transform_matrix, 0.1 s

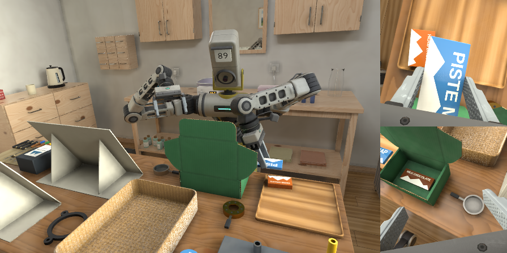R 355 -184 247, 60 37 -71, 53 -85 0, 110. L 482 206 125, 4 39 -92, 100 -8 0, 57. Base. Camera 1303 232 559, -88 -31 -35, -31 95 -6
right matrix: 0.601 0.528 0.600 0.355 0.374 -0.849 0.373 -0.184 0.707 0.000 -0.707 0.247; gripper: 0.110
left matrix: 0.076 0.996 0.035 0.482 0.916 -0.084 0.392 0.206 0.394 0.002 -0.919 0.125; gripper: 0.057
base: 0.000 0.000 0.000

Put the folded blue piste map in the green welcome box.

right matrix: 0.601 0.528 0.600 0.355 0.374 -0.849 0.374 -0.185 0.707 0.000 -0.707 0.247
left matrix: 0.076 0.996 0.034 0.478 0.917 -0.084 0.389 0.154 0.391 0.002 -0.921 0.124; gripper: 0.049
